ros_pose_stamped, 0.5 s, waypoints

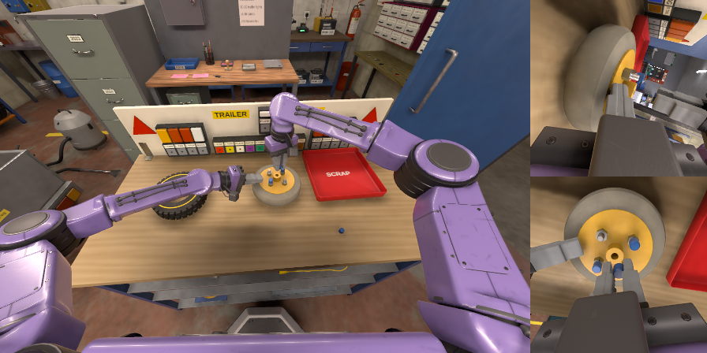R 575 -57 131, 1 0 -100, 43 -90 0, 15. L 566 17 71, 38 -85 -35, 14 -33 93, 0. Base. Head -1 48. Camera 127 -1 569, 67 -1 -74, -1 -100 0
right_pose: {position: {x: 0.5748, y: -0.0575, z: 0.1311}, orientation: {x: 0.975, y: 0.220, z: 0.006, w: 0.001}}
right_gripper: {position: 0.0148}
left_pose: {position: {x: 0.5664, y: 0.0165, z: 0.0708}, orientation: {x: 0.806, y: 0.168, z: 0.119, w: 0.555}}
left_gripper: {position: 0.0000}
base: {forward: 0.0000, left: 0.0000, turn_left: 0.000}
head: {pan: -0.014, tilt: 0.839}

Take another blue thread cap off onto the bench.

right_pose: {position: {x: 0.4599, y: -0.2241, z: 0.1264}, orientation: {x: 0.998, y: 0.065, z: -0.003, w: 0.001}}
right_gripper: {position: 0.0000}
left_pose: {position: {x: 0.5659, y: 0.0170, z: 0.0619}, orientation: {x: 0.812, y: 0.168, z: 0.115, w: 0.547}}
base: {forward: -0.0001, left: 0.0000, turn_left: 0.000}
